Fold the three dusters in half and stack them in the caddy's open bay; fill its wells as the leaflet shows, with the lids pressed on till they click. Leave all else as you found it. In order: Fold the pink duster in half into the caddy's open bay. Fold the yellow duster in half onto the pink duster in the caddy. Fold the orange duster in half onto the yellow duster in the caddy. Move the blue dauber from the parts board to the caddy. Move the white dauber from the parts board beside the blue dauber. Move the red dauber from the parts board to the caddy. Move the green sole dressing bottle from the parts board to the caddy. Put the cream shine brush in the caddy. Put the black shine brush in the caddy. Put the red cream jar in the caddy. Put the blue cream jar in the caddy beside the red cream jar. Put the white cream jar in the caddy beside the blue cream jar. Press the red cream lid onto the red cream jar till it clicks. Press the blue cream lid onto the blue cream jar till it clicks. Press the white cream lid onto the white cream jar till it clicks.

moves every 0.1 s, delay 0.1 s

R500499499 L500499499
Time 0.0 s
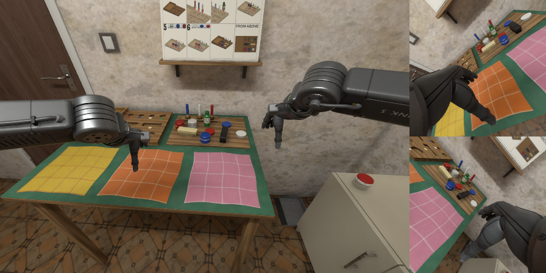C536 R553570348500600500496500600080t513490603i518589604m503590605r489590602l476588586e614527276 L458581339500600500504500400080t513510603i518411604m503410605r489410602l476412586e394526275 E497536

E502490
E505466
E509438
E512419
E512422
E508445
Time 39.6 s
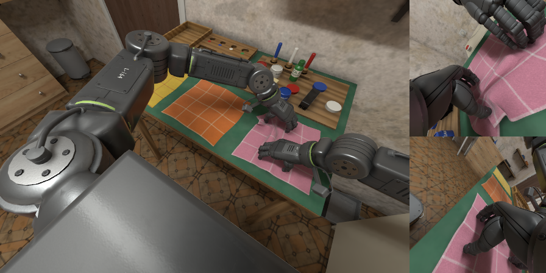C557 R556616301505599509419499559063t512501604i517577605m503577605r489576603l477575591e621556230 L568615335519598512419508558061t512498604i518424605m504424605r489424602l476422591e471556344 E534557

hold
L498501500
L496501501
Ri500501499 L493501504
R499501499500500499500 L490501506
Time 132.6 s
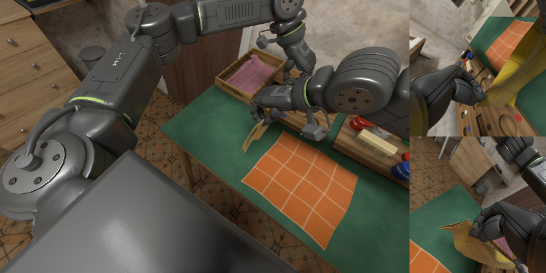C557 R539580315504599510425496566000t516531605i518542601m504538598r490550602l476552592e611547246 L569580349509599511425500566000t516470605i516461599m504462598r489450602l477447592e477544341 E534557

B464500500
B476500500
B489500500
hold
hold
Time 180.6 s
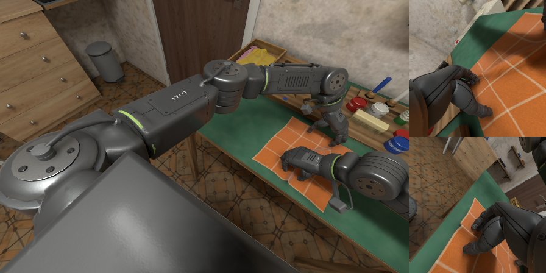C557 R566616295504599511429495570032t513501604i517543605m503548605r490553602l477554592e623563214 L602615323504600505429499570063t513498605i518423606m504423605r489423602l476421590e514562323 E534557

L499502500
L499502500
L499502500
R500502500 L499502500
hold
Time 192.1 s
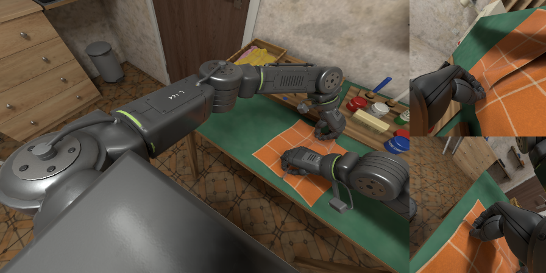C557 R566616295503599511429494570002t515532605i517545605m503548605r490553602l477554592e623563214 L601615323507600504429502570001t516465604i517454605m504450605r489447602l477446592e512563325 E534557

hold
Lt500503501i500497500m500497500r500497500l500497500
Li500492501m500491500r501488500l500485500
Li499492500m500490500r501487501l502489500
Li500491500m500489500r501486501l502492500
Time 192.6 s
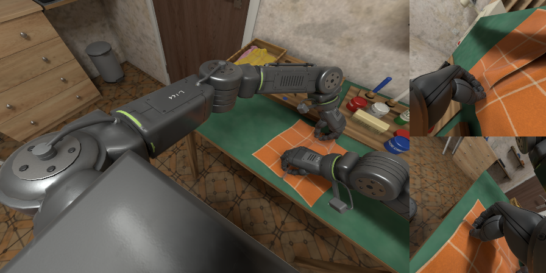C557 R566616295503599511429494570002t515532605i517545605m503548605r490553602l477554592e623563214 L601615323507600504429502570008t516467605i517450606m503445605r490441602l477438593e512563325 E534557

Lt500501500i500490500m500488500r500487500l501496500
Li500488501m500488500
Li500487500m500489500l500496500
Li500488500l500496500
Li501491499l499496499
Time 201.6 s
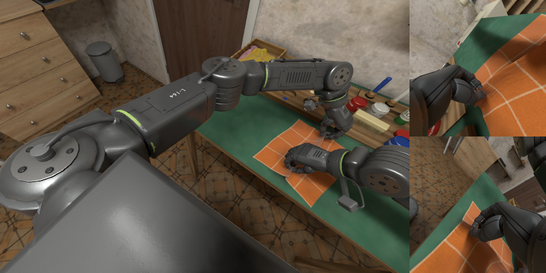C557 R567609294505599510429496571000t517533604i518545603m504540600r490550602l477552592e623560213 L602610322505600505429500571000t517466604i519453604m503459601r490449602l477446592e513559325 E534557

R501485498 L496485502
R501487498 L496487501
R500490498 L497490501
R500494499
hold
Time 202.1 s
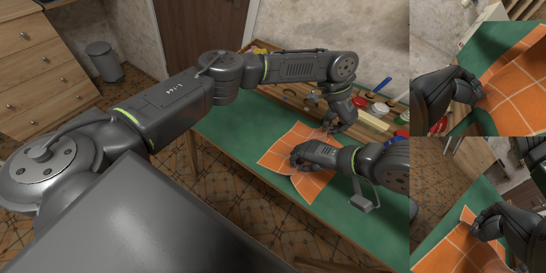C557 R567604293505599510429496570000t517533604i518545603m504540600r490550602l477552592e624558212 L601605323505600505429500570000t517466604i519453604m503460601r490449602l477446592e512557326 E534557

R499499500
hold
L498499499
hold
hold
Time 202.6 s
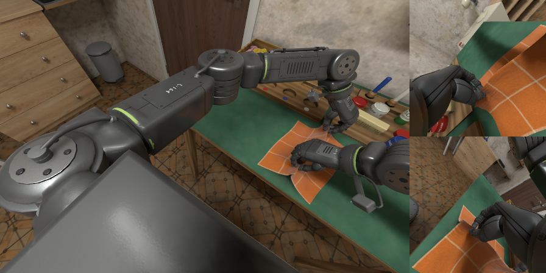C557 R567604293505599510429496570000t517533604i518545603m504540600r490550602l477552592e624557212 L601604323505600505429500571000t517466604i519453604m503460601r490449602l477446592e512557326 E534557

R499494500 L498494500
R498488500 L497488501500499500500
R498480499500499499500 L496479502501499499500
R498475499 L494474502
R498472500500498500500 L494470502502499499500e493481506
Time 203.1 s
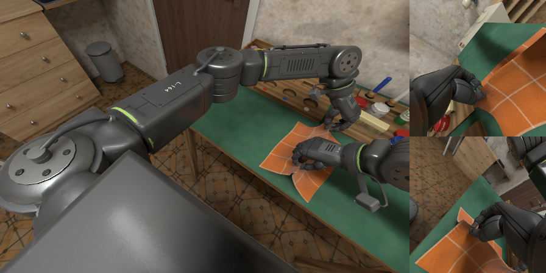C557 R567601293505599510429497570000t517533604i518545603m504540600r490550602l477552592e624556212 L601601324505600505429500570000t517466604i519453604m503460601r490449602l477446592e511556327 E534557

R498471500 L494470503501498499500
R496471502500498500500 L492470505502498498500
R494473504 L490471506
R489476507e499486515 L486474509501499499500
R486479510500499500500 L483477512501499499500
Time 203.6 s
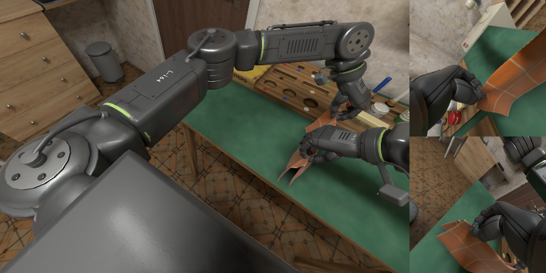C557 R567589294505599510427497569000t517533604i518545603m504540600r490550602l477552592e624552214 L599589326507599508427500569000t517466604i519453604m503460601r490449602l477446592e507549330 E534557

R482483513 L480483515
R480487515500499500500 L478486517501499499500
R479490516 L476490518
R478493517500499500500 L475493518500499500500
R477495517 L475495518500499500500
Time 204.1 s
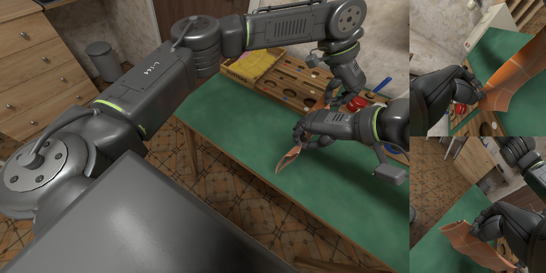C557 R559582300505599510426497568000t517533604i518545603m504540600r490550602l477552592e622547225 L590582333508599510426500567000t517466604i519453604m503460601r490449602l477446592e497545336 E534557

R477496517 L475496519e480498509
R477496518501499500500 L475496519500499500500
R477496518 L475496519
R477496517 L476496518
R477496517 L476496518
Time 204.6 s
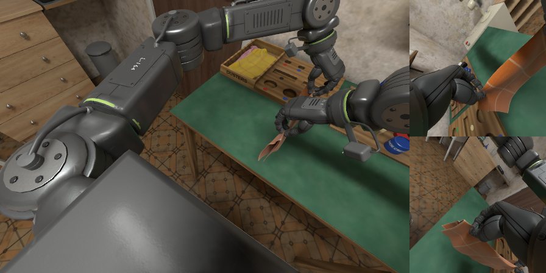C557 R550580308505599510425497567000t517533604i518545603m504540600r490550602l477552592e618546238 L581580341509599510425500566000t517466604i519453604m503460601r490449602l477446592e488545340 E534557

R477496517500499500500 L476496518501499500500
R477496517 L476496518
R477496517e484494525 L476495518
R478496517 L476495518e484499504
R482496514501499500500 L480496514500499500500e486496503
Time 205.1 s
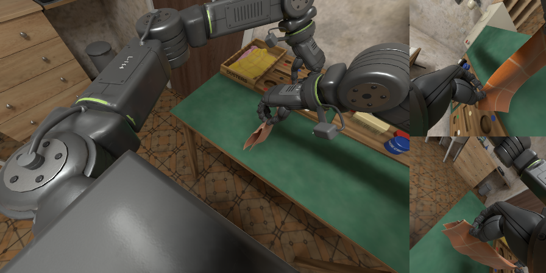C557 R542579315505599510425497566000t517533604i518545603m504540600r490550602l477552592e613544246 L572579348509599510425500566000t517466604i519453604m503460601r490449602l477446592e482545342 E534557

R486497510 L485497511e491497502
R492498505 L491499506
hold
hold
hold
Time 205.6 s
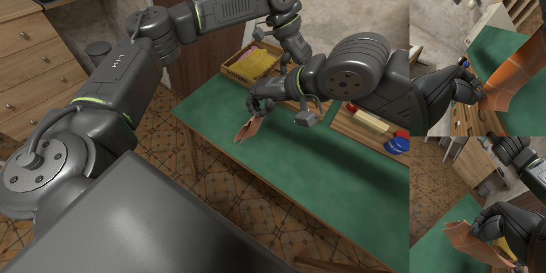C557 R537578319505599510424497565000t517533604i518545603m504540600r490550602l477552592e609543252 L566578353509599510424500565000t517466604i519453604m503460601r490449602l477446592e477545343 E534557

hold
hold
R500500498 L501499498
hold
hold
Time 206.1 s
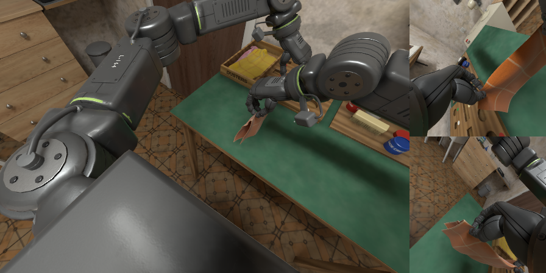C557 R537578319505599510424497565000t517533604i518545602m504540600r490550602l477552592e609543252 L566578353508599510424500565000t517466604i519453604m503460601r490449602l477446592e477545343 E534557

R500500498 L500499498
hold
hold
hold
R500499499
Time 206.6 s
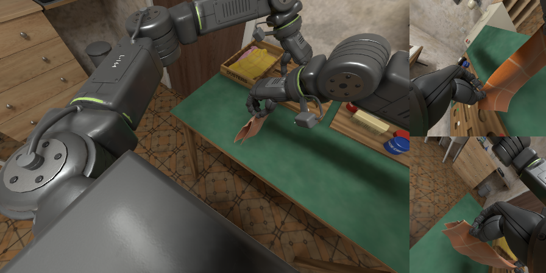C557 R537579319504599510424497565000t517533604i518545603m504540600r490550602l477552592e609543252 L567578353508599510424500565000t517466604i519453604m503460601r490449602l477446592e478545343 E534557

hold
hold
hold
hold
hold
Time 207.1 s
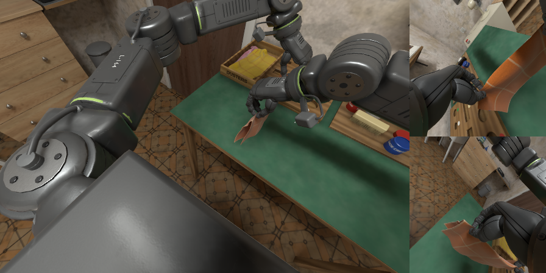C557 R537579319504599510424497565000t517533604i518545602m504540600r490550602l477552592e609543252 L567578353508599510424500565000t517466604i519453604m503460601r490449602l477446592e478545343 E534557

hold
hold
hold
hold
B503500500
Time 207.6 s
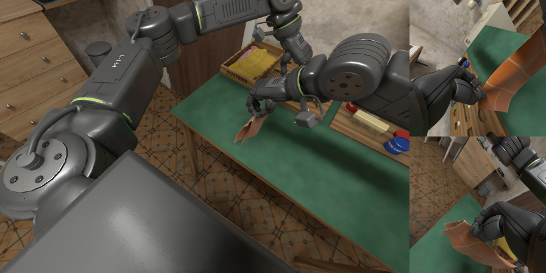C557 R537579319504599510424497565000t517533604i518545602m504540600r490550602l477552592e609543252 L567578353508599510424500565000t517466604i519453604m503460601r490449602l477446592e478545343 E534557

B510500500
B519501500
B527502500
B535502500
B541502501
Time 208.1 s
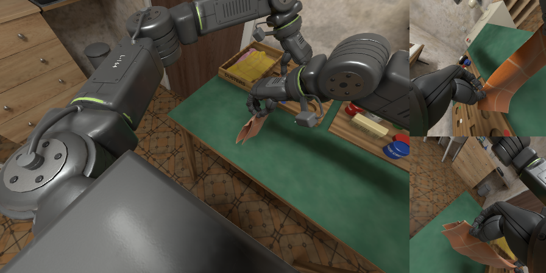C557 R538578320505599510424497565000t517533604i518545602m504540600r490550602l477552592e610543253 L567578354508599510424500565000t517466604i519453604m503460601r490449602l477446592e478545344 E534557

B547502501
B551502501
B554502500
B556503500
B558503501
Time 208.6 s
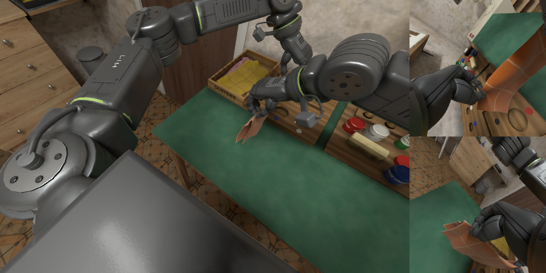C557 R537579319504599510424497565000t517533604i518545603m504540600r490550602l477552592e611543254 L567578353508599510424500565000t517466604i519453604m503460601r490449602l477446592e479545345 E534557

B558503501
B556502501
B553502500
B550502500
B545502500
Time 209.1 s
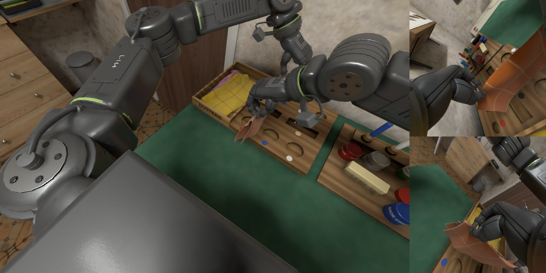C557 R537579319504599510424497565000t517533604i518545603m504540600r490550602l477552592e609543251 L567578353508599510424500565000t517466604i519453604m503460601r490449602l477446592e477545342 E534557

B538502501
B531502501
B524501500
B516501500
B507500500
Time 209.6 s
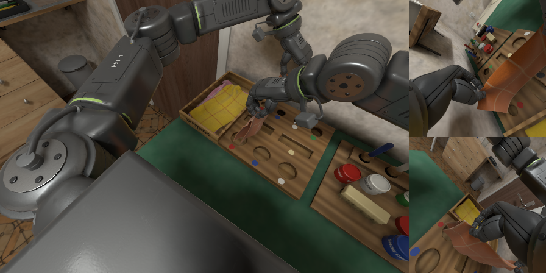C557 R537579318505599510424497565000t517533604i518545602m504540600r490550602l477552592e610543251 L566578353508599510424500565000t517466604i519453604m503460601r490449602l477446592e477545343 E534557

hold
hold
hold
hold
hold
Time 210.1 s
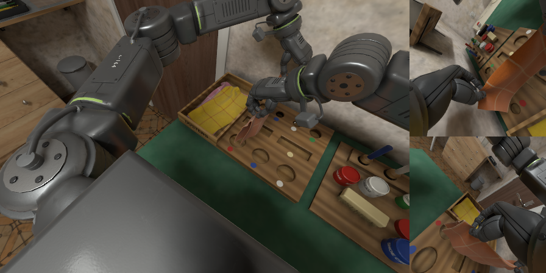C557 R537578319505599510424497565000t517533604i518545602m504540600r490550602l477552592e610543252 L567578353509599510424500565000t517466604i519453604m503460601r490449602l477446592e478545343 E534557

hold
hold
hold
hold
hold
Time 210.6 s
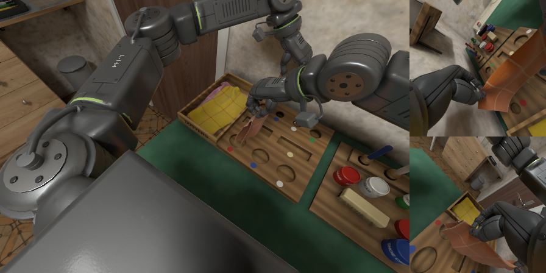C557 R537579319505599510424497565000t517533604i518545603m504540600r490550602l477552592e609543252 L567578353508599510424500565000t517466604i519453604m503460601r490449602l477446592e478545343 E534557

R497502500 L497502500
R493505500 L493505500
R488508501 L488509501
R485511502 L485511502501500499500
R484512503 L483512503
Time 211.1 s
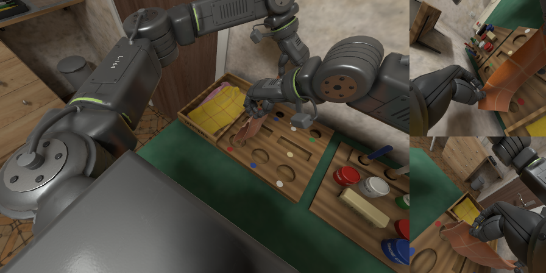C557 R535580320504599510424497565000t517533604i518545602m504540600r490550602l477552592e608544254 L564580354509599510424500565000t517466604i519453604m503460601r490449602l477446592e474547343 E534557

R483513503 L483513503
R483513504 L483513503501501499500
R483513505 L483513504
R483512506 L483512506
R484512507501501501500 L484512507
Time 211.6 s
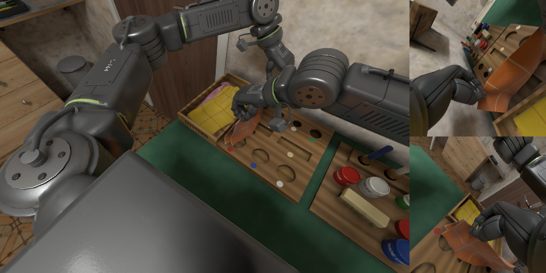C557 R528586322505599510424497565000t517533604i518545602m504540600r490550602l477552592e604547259 L557586356510599512425500566000t517466604i519453604m503460601r490449602l477446592e467550344 E534557

R484511508 L484511508
R485511509 L484511509501500500500
R485510510 L484511510
R485510510 L485510510
R485510511 L485510511e491504499
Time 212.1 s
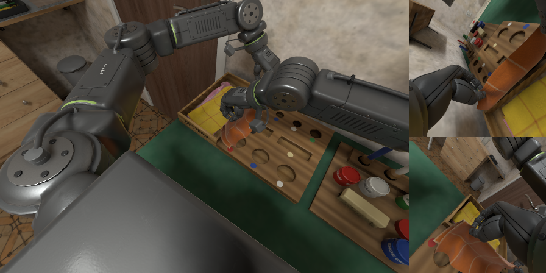C557 R522591326504599511425496566000t517533604i518545602m504540600r490550602l477552592e599549263 L551591359511599512425500566000t517466604i519453604m503460601r490449602l477446592e463552344 E534557

R485511511501500501500 L485510510e491502499
R486511511 L485510511501500499500
R486511510 L486510511
R486510510501500501500 L486511511
R486511510 L486511510
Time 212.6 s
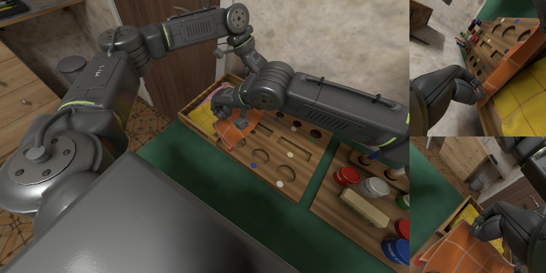C557 R515596331503599511425495566000t517533604i518545602m504540600r490550602l477552592e592553269 L545596365512598513425500566000t517466604i519453604m503460601r490449602l477446592e458555344 E534557

R486511510502500501500 L486511510
R487512510502500501500e485506509 L486511510
R486511510 L486511510
R486511510502500502500 L486512510
R486511510 L486512511
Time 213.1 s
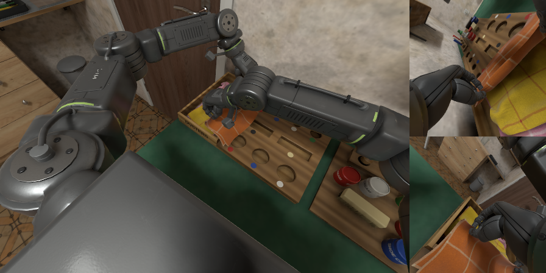C557 R509601336502599513425493566000t517533604i518545602m504540600r490550602l477552592e586556272 L539601370512598513425500566000t517466604i519453604m503460601r490449602l477446592e455557343 E534557

R486512510502500502500 L486511511
R487511511502500502500 L486510510
R486510511502500502500 L486510510
R486509511503500503500 L485509511
R485509510503500503500 L485509512e500502500
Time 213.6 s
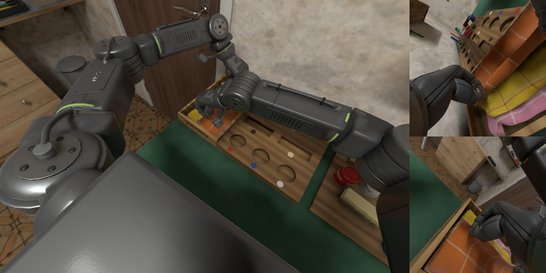C557 R504605341499599515425490565000t517533604i518545602m504540600r490550602l477552592e582559274 L534605375512598513425500566000t517466604i519453604m503460601r490449602l477446592e453559343 E534557

R485508511503500503500 L484508512e499499500
R485508511503500503500 L485507511
R488506509503500503500 L487505509
R491504506 L490503507
R495501503
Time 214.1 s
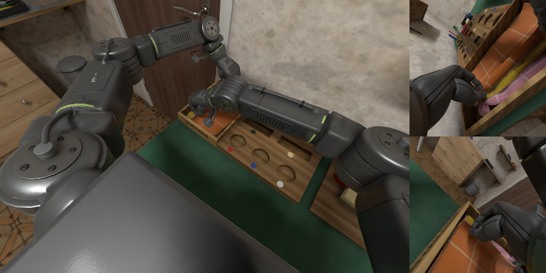C557 R498609346495598518425484565000t517533604i518545602m504540600r490550602l477552592e575563276 L528609380512598513425500566000t517466604i519453604m503460601r490449602l477446592e452559343 E534557

R498500501501500501500
hold
hold
hold
Rt498485501i499505503m499510506
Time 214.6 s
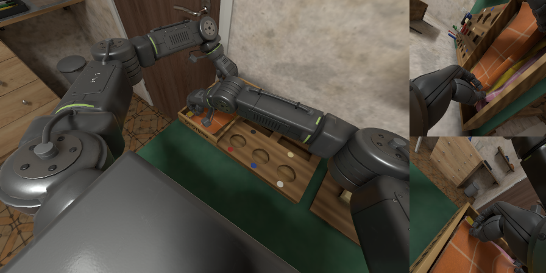C557 R497610348494598519426482565000t517533604i518545602m504540600r490550602l477552592e574564277 L526609382512598513425500566000t517466604i519453604m503459601r490449602l477446592e452559343 E534557

hold
hold
Rt499494500i500503501m500503501
hold
hold
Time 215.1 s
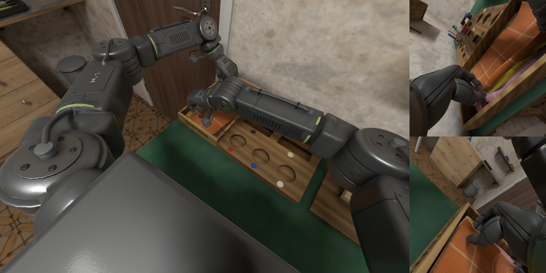C557 R497610348494598519426482565018t515519605i517550605m503550606r490550602l477552592e574564277 L526609382512598513425500566000t517466604i519453604m503459601r490449602l477446592e452559343 E534557

hold
hold
hold
Lt499506501i499489501m500488503r500490500l500492500
Lm500489503
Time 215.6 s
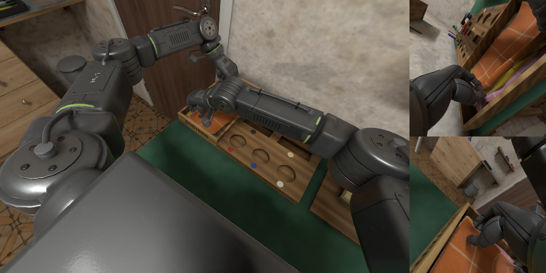C557 R497610348494598519426482565018t515519605i517550605m503550605r490550602l477552592e574564277 L526609382512598513425500566000t517466604i519453604m503459601r490449602l477446592e452559343 E534557

Li499488502m500489503
Li500493501m500489502
Lm500491501
hold
hold
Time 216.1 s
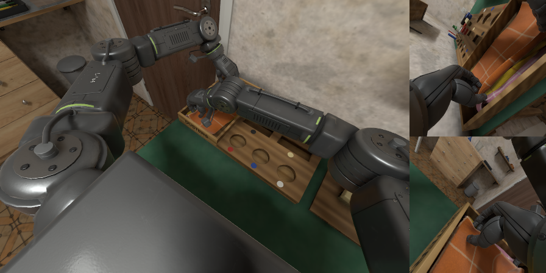C557 R497610348494598519426482565018t515519605i517550605m503550605r490550602l477552592e574564277 L526609382512598513425500566018t516471605i518440605m503442605r490439602l477438592e452559343 E534557

hold
hold
R499496499 L499496499
R499492500 L498493500
R497487500 L497488501501500499500
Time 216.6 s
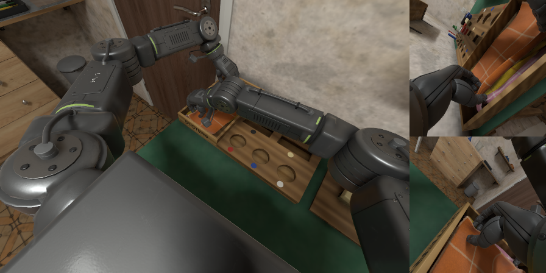C557 R497609348494598519426482565018t515519605i517550605m503550605r490550602l477552592e574564277 L526609382511598513425500566019t516472605i518440605m503440605r490439602l477438592e452559343 E534557

R497484501 L496485501
R495483502500501500500 L495483502
R495483503 L494483502
R495483502 L494483501
R497483501500500500500 L495483499e497490500
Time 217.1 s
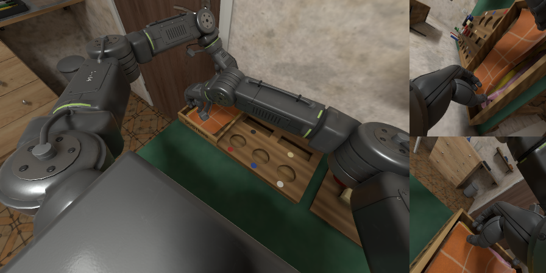C557 R495603349494598519426483565018t515519605i517550605m503550605r490550602l477552592e572560278 L524603383512598514425500566019t516472605i518440605m503440605r490439602l477438592e450557343 E534557

R499483497 L499482496e496488499
R502483494e504489500 L502482493e497488500
R504484491 L504484490e498491500
R506484490 L504484489
R505485490 L504484489
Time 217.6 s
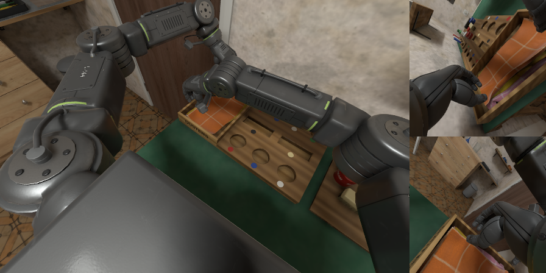C557 R495596348494598519426483565018t515519605i517550605m503550605r490550602l477552592e574556278 L524596381512598514425500566019t516472605i518440605m503440605r490439602l477438592e448552343 E534557

R505485491 L504485490
R504487492 L503487491
R503490493 L503490493
L502494495
hold
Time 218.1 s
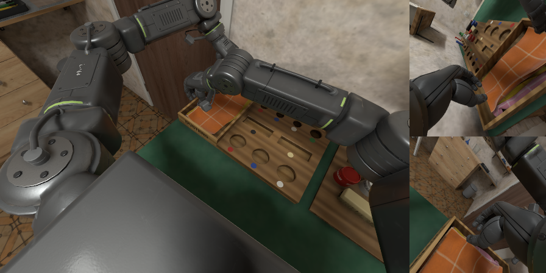C557 R497592345494598519426483565018t515519605i517550605m503550605r490550602l477552592e577554277 L525592378512598514425500566019t516472605i518440605m503440605r490439602l477438592e447551343 E534557

R501498498 L500498498
hold
L500499498
R500499499
hold
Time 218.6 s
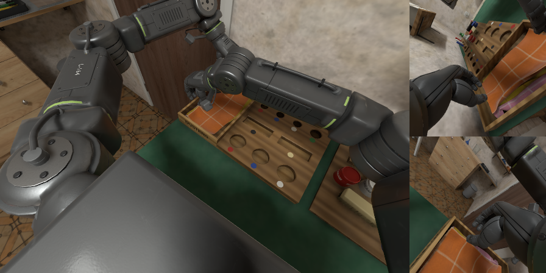C557 R497591345494598519426483565018t515519605i517550605m503550605r490550602l477552592e577554277 L525591378512598514425500566019t516472605i518440605m503440605r490439602l477438592e447551343 E534557

R501499498t498504500i500506500m500506500r500506500l500506500 L500499498
R509496494499503500500t498498500i500511500m500512500r500509500l500511500 L497496496501500500500
R519493490498507500500t498493500i500516500m500516500r500513500l500513500 L494492493
R532488485497513500500i500512500r500510500l500511500 L490488489501500499500
R542485480497517501500r500509500 L487485486501500499500
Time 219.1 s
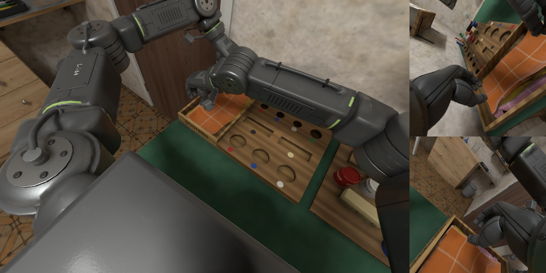C557 R499590343494598518428483567029t513518605i517560606m503560605r490558602l477562592e580553276 L525590377512598514425500566019t516472605i518440605m503440605r490439602l477438592e446551342 E534557

R547483477496519501500r500505500e538487480 L486483484502500499500
R550483476496519501500 L485482484502500499500
R550483477495519500500 L485482484
R550483477495520500500 L484483485501500499500
R550483477495520500500 L485484485501500499500
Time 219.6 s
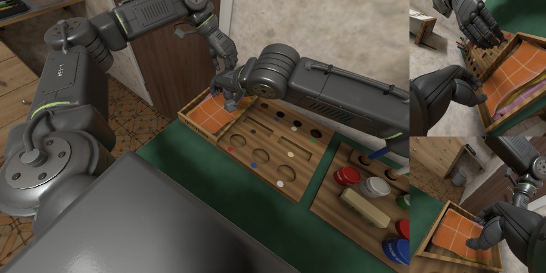C557 R520583334497599514450487586042t512512605i518567605m503567605r490567602l477568592e597547265 L518583371514598517425500566019t516472605i518440605m503440605r490439602l477438592e435548339 E534557

R551485476495520500500 L485484486501500499500e483493492
R552487476495519501500 L486485486501500499500
R552490476496519501500 L487487488501500499500
R553493477496519501500e527484465 L489490489
R553496477497519500500e526480462 L491491491
